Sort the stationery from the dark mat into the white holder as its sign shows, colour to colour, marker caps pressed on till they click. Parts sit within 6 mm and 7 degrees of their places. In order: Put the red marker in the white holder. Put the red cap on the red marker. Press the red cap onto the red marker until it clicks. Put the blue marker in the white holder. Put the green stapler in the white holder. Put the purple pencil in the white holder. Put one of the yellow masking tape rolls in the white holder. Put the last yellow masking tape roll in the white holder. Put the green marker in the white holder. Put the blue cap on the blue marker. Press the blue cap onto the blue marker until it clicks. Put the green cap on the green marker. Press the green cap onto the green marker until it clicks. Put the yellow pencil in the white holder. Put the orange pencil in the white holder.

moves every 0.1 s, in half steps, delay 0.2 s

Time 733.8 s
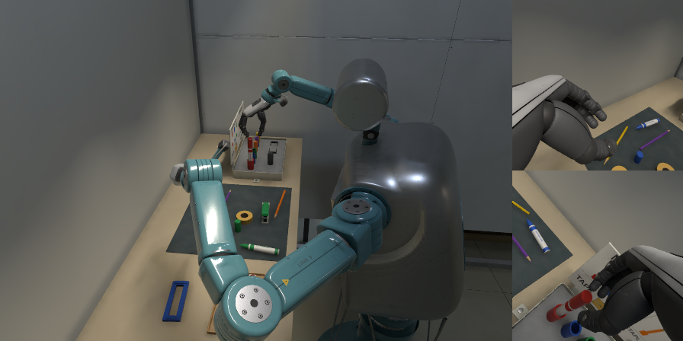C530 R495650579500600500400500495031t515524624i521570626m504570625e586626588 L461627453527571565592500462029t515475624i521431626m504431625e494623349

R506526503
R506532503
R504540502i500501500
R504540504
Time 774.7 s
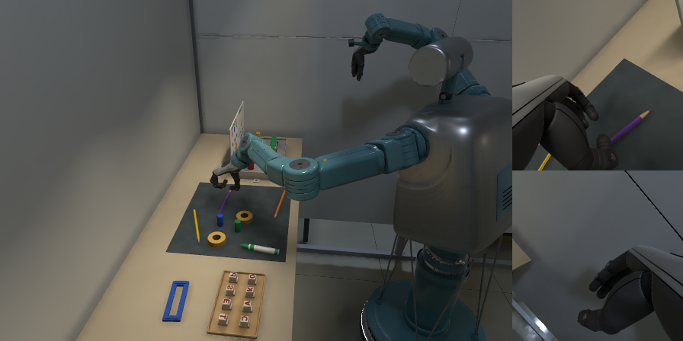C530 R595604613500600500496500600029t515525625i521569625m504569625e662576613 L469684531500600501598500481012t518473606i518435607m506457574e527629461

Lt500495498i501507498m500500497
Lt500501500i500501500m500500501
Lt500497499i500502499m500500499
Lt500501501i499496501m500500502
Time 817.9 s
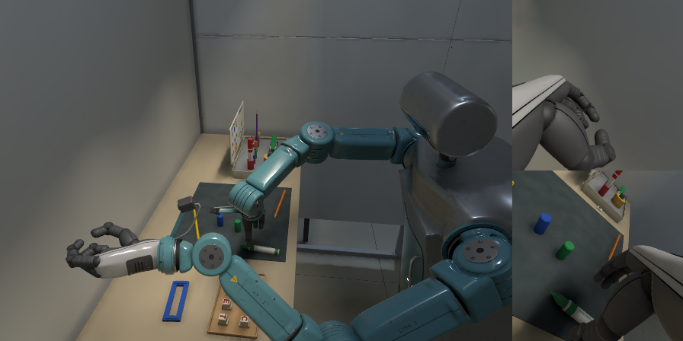C530 R495678465500600500527500596068t515505625i521588625m504588625e538616489 L424605375415494553553499585007t518469606i518437608m506456574e533651351

R499512501t500505500i500495500m500494500
R497532503t500511500i500489500m500489500e500532503
R496546501499498501500t500511500i500488500m500488500e500546506
R497546500t500511500i500488500m500489500e500546503
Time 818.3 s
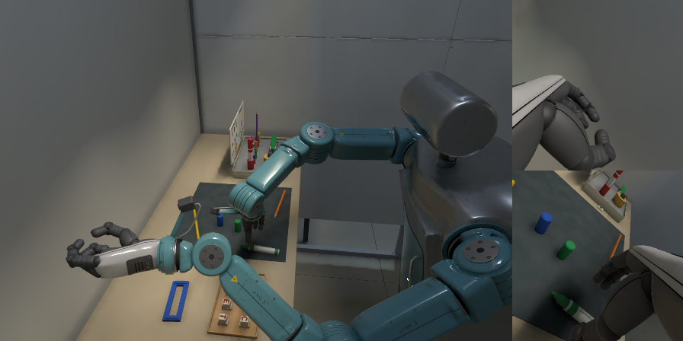C530 R495681465500600500526500596058t515509625i521583625m504583626e538619489 L424605375415494553553498585007t518469606i518437608m506456574e533651351

R499538501t500509500i500495500m500494500e501534501
R500530500t500503500i500496500m500496500
R500520500t500503500
Rt500503499i500496499m500498499
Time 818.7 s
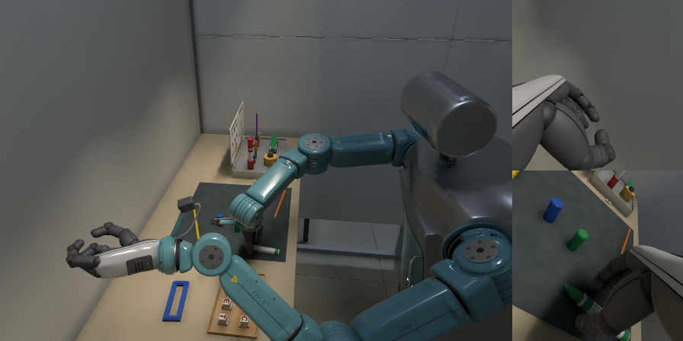C530 R494690466500600499526501597037t515521625i521573625m504572626e538627489 L424605375415494553553498585007t518469606i518437608m506456574e533651351

R500502500t500502500i500499500m500499500
hold
Rm500501500
Rt500503500i500498500m500497500
Rt500506500i500495500m500495500
Ri500495500
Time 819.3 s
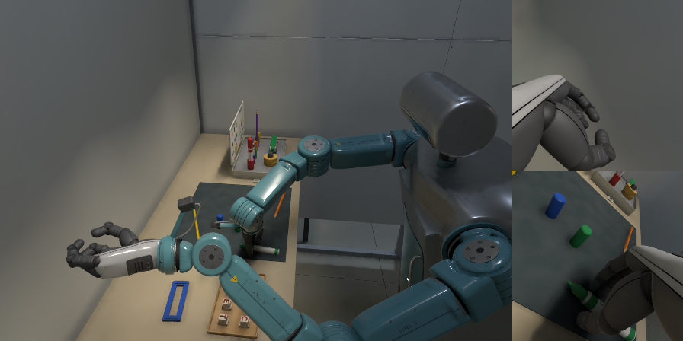C530 R494691465500600499526501597031t515524625i521570625m504570625e538627489 L424605375415494553553498585007t518469606i518437608m506456574e533651351

Rt500505500i500495500m500495500
Rt500505500i500495500m500495500
Rt500505500i500495500m500495500
Rt500505500i500495500m500495500
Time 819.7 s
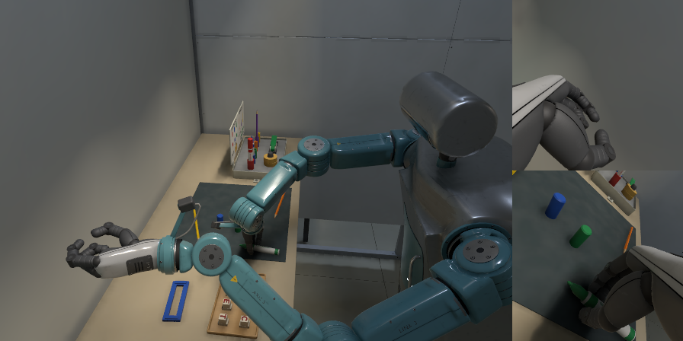C530 R494691465500600499526501597018t515530625i521563626m504563625e538627489 L424605375415494553553498585007t518469606i518437608m506456574e533651351

Rt500501500i500494500m500494500
Rt500505498i500497499m500499499
Rt501512496i500494497m500498498
Rt502519494i499491496m500496497
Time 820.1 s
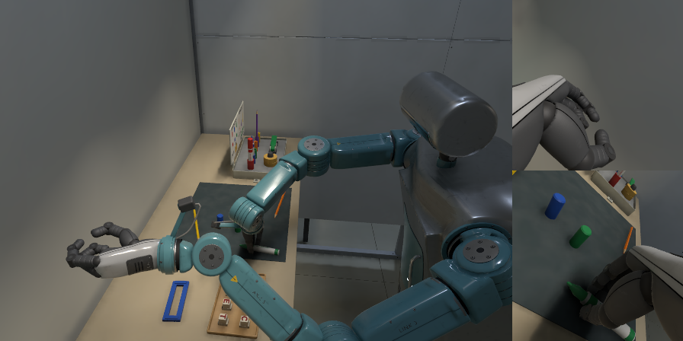C530 R494691466500600500526501597015t515530625i521560626m504560626e538627489 L424605375415494553553499585007t518469606i518437608m506456574e533651351

Ri499490496
Rm500494498
hold
hold
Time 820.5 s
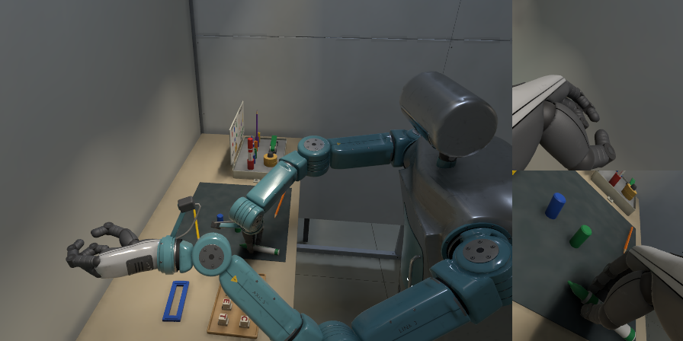C530 R494691465500600499526501597013t515533624i521561625m504561625e538627489 L424605375415494553553498585007t518469606i518437608m506456574e533651351

R500486500 L539500495
R500472500 L577500490
R500452503 L599500484e541542450
R500436506501500501500e499446511 L601500487e544534447
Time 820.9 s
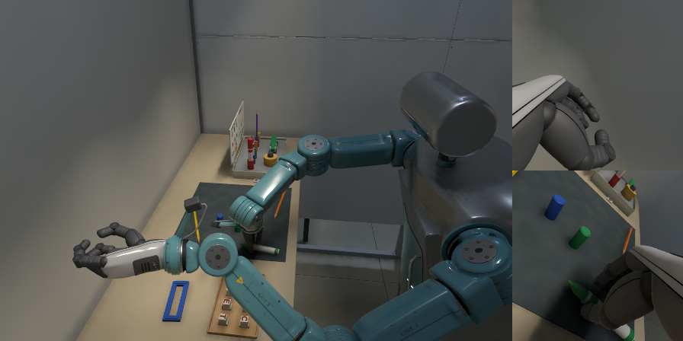C530 R494688466500600500526501597013t515533624i521561625m504561625e538626490 L432605374415494553553499585007t518469606i518437608m506456574e536655347

R499418514503498506500e503416519 L597500488e542528454
R500402521504496513500e511396528 L584498489e537522464
R503398530505494520500e521390535 L551498494e522512477
R502402536506492527500e527402545 L518500500
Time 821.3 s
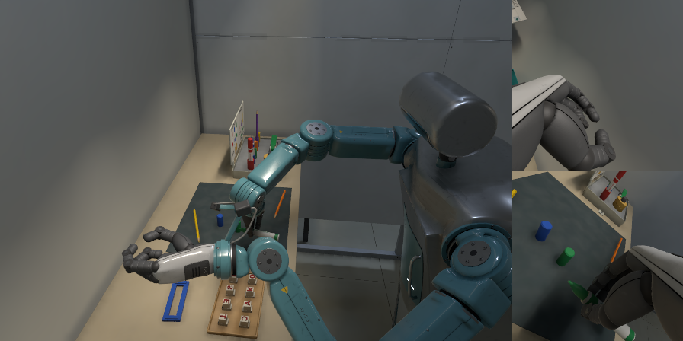C530 R494671468494600501524500597013t515533624i521561625m504561625e539610494 L452605371415494553553499585007t518469606i518437608m506456574e545662338

R502406541507490532500e532420557
R500412548507490532500e537432559
R500430557506490527500e539444562
R500452559504492523500e540448550
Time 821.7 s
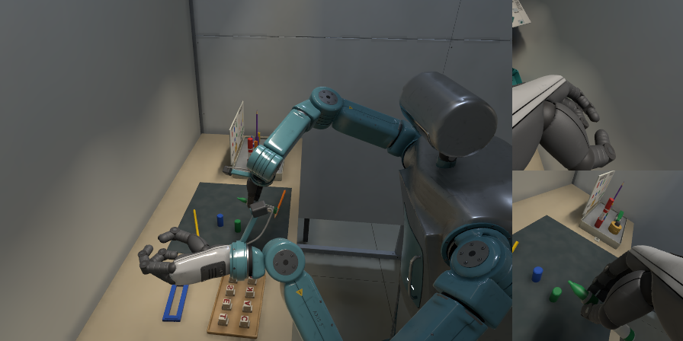C530 R493649479470595504516501599013t515533624i521561625m504561625e546592505 L454605371415494553553499585007t518469606i518437608m506456574e546662337

R499478541502496514500e528466531
hold
hold
hold
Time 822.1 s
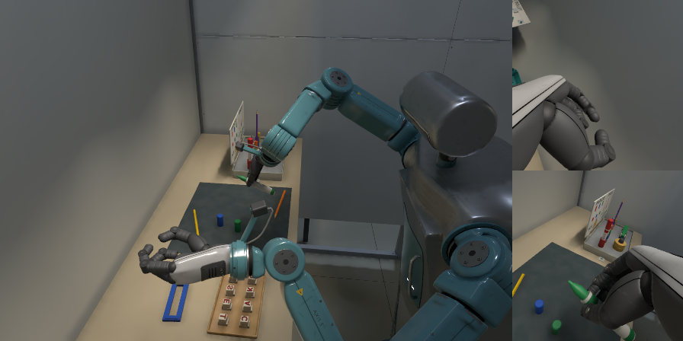C530 R493645485462592504513501599013t515533624i521561625m504561625e551585512 L454605371415494553553499585007t518469606i518437608m506456574e546662336

hold
Rt500516494
hold
hold
L500498500
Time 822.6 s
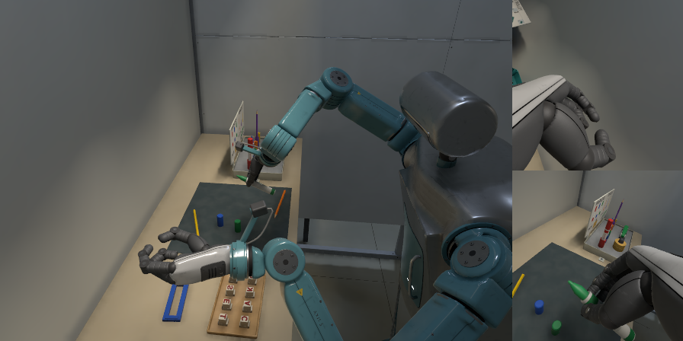C530 R493645485462592504513501599013t515533624i521561625m504561625e551585512 L454605371415494553553498585007t518469606i518437608m506456574e546662337

hold
hold
hold
B503497497
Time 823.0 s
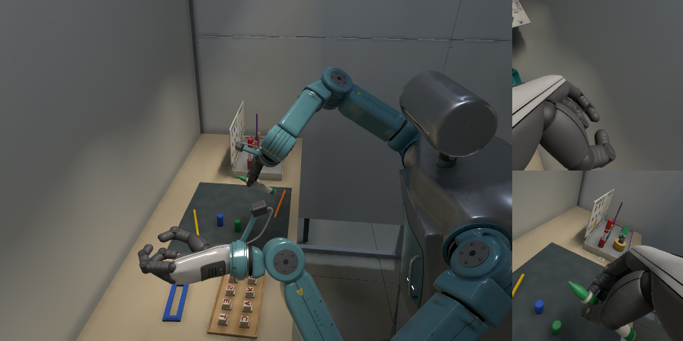C530 R493645485462592504513501599013t515533624i521560625m504561625e551585512 L454605371415494553553498585007t518469606i518437608m506456574e546662337

B510487488
B519475477
B527465468
B531458462
L500500500 B532457461
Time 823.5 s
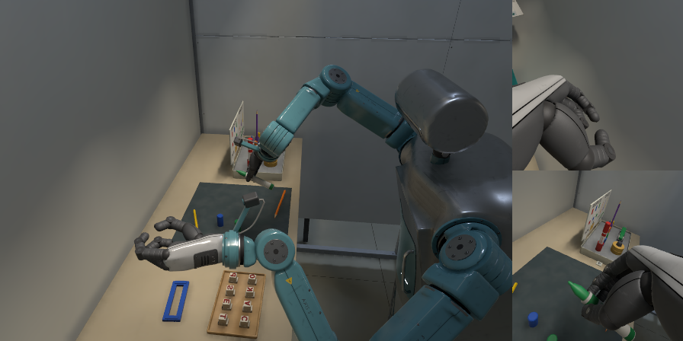C530 R491645500462592506518501598013t515533624i521560625m504561625e551585528 L447605388418494557557498582007t518469606i518437608m506456574e534662353

B529461465
B523470472
B514482482
hold
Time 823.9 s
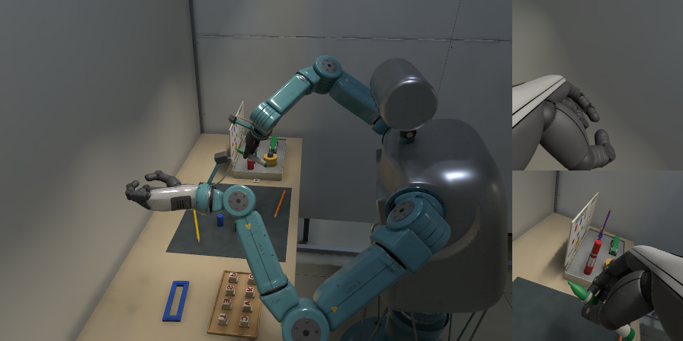C530 R489645536463592510529501596013t515533624i521560625m504561625e552585555 L433605430425494566566499575007t518469606i518437608m506456574e517662383

hold
hold
R499500501501500501500
Rt502516495m501494497
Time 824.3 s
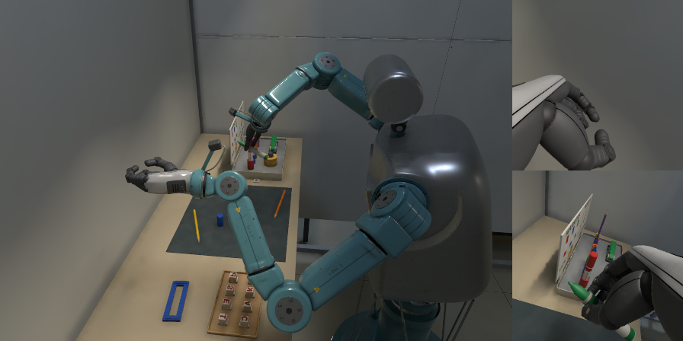C530 R490645541463592511531501595013t515533624i521560625m504561625e552585557 L431605436426494567567498574007t518469606i518437608m506456574e515662386

hold
hold
hold
R509502525505498514500
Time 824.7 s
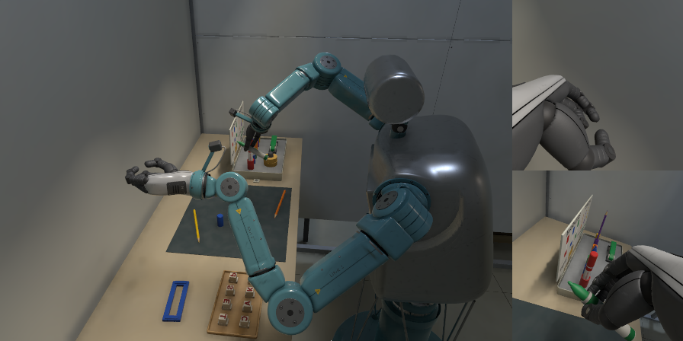C530 R490645542463592511531501595013t515533624i521560625m504561625e552585557 L431605436426494567568499574007t518469606i518437608m506456574e515662386

R517508549510494526500e523544573
R522510561511494533500e524602607 Le499502501
R519510566511496533500e530618602
R518506565511496536500e542598583
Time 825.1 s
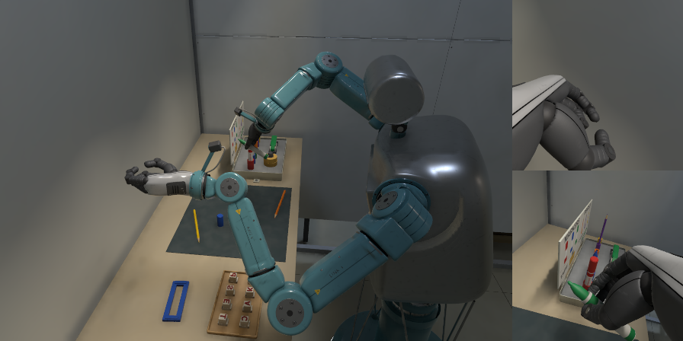C530 R492646550449585515528500596013t515533624i521560625m504561625e556594570 L431605436426494567568499574007t518469606i518437608m506456574e515662386

R521508562511494536500e553574568
R519512563511494533500e559564560
R516510563511496533500e564556553
R516510563510496534500e567558547
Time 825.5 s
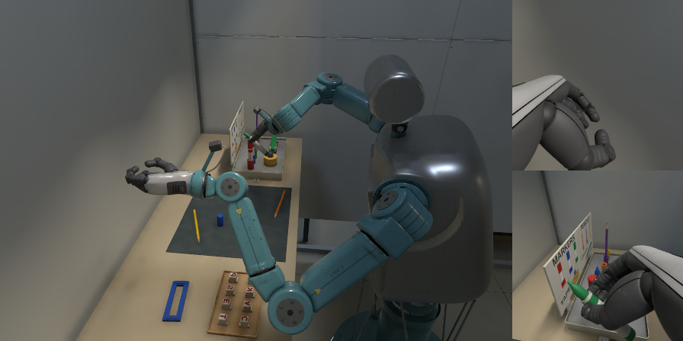C530 R494646562431570517524500597013t515533624i521560625m504561625e566611586 L431605436426494567568499574007t518469606i518437608m506456574e515662386

R514510563510494534500e574558544
R512512564510494534500e579560537
R512512562508494536500e582562528
R511512560508494536500e584570521
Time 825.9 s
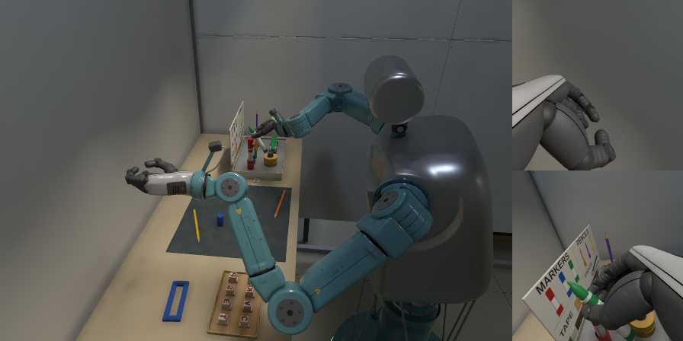C530 R497648575415550518520499598013t515533624i521560625m504561625e581624595 L431605436426494567568498574007t518469606i518437608m506456574e515662386

R507514561507494534500e579574510
R504512558507494532500e572576500
R503512551507494529500e563574492
R499514547507496529500e552580480
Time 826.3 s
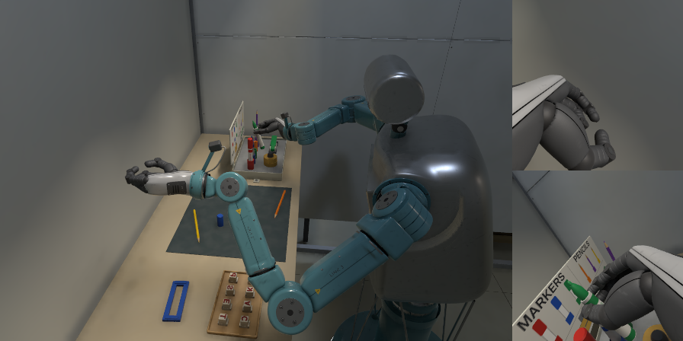C530 R498649588405526516516499599013t515533624i521560625m504561625e598639598 L431605436426494567568498574007t518469606i518437608m506456574e515662386

R486518545505496530500e539600465
R482520543504496529500e527606452
R490518531503498519500e516570464
Re507526483
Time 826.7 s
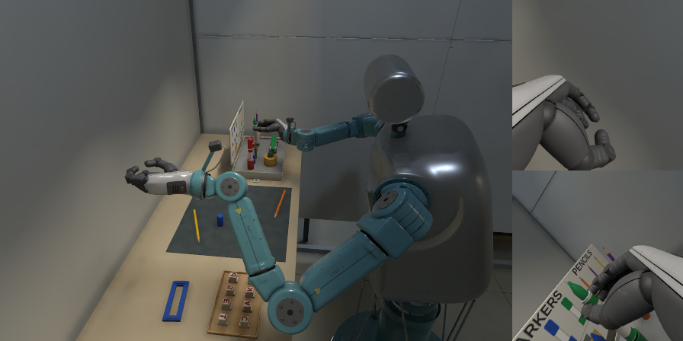C530 R496651597401505512512498599013t515533624i521560625m504561625e606658591 L431605436426494567568499574007t518469606i518437608m506456574e515662386

hold
hold
hold
hold
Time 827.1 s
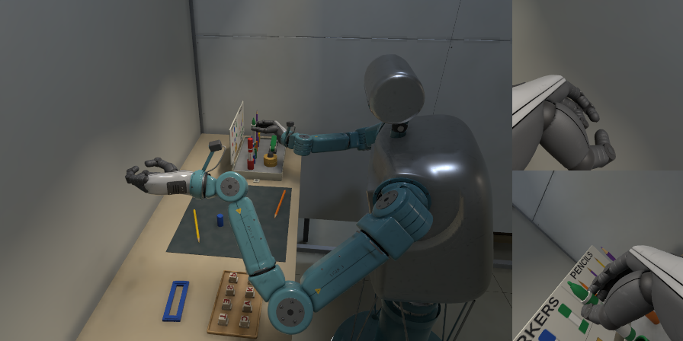C530 R495653600401500512512498599013t515533624i521560625m504561625e607661589 L431605436426494567568499574007t518469606i518437608m506456574e515662386

hold
R499498499
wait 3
Re500516492
Re503538476
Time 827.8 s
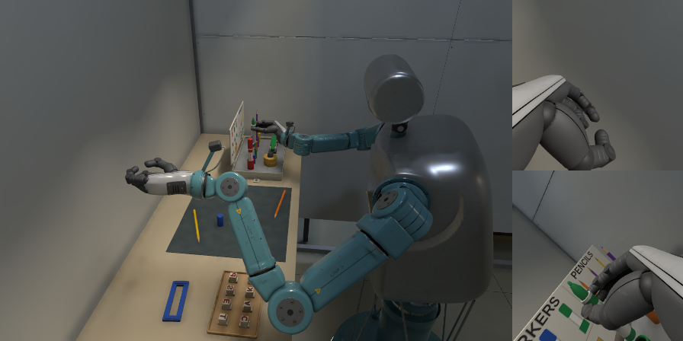C530 R495652600401500512512498599013t515533624i521560625m504561625e607661589 L431605436426494567568498574007t518469606i518437608m506456574e515662386

R500502497e502552463
Re500556455
R500500500e497558449
Re493558444
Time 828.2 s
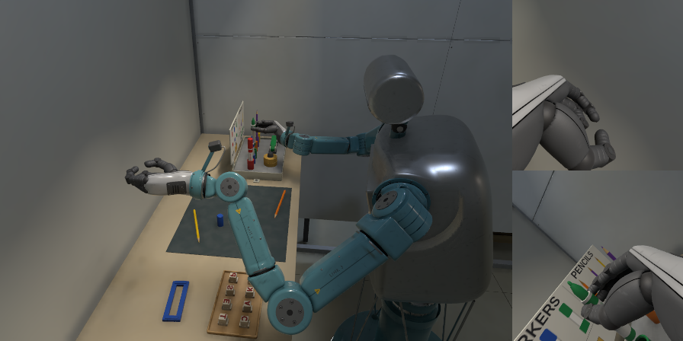C530 R495652600401500512512498599013t515533624i521560625m504561625e607671583 L431605436426494567568499574007t518469606i518437608m506456574e515662386

Re489554440
Re490544447
hold
R500502500
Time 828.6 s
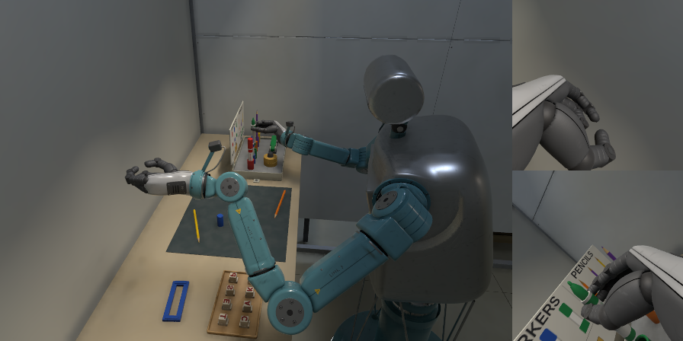C530 R495652600401500512512498599013t515533624i521560625m504561625e606681571 L431605436426494567568499574007t518469606i518437608m506456574e515662386

hold
hold
hold
R501510499
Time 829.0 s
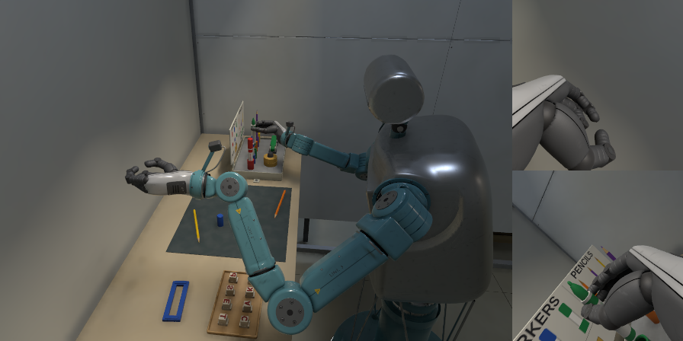C530 R495653600401500512512498599013t515533624i521560625m504561625e605682570 L431605436426494567568499574007t518469606i518437608m506456574e515662386

R503518500500500503500
R503520500
R500516500
hold
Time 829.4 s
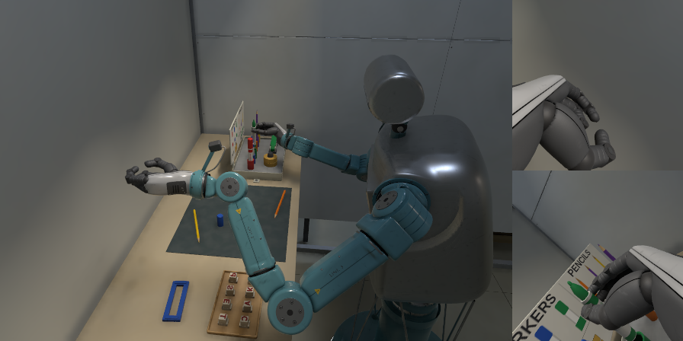C530 R495655600401498512512498599013t515533624i521560625m504561625e607684568 L431605436426494567568499574007t518469606i518437608m506456574e515662386

hold
hold
R500506500
R500512500
R500516500
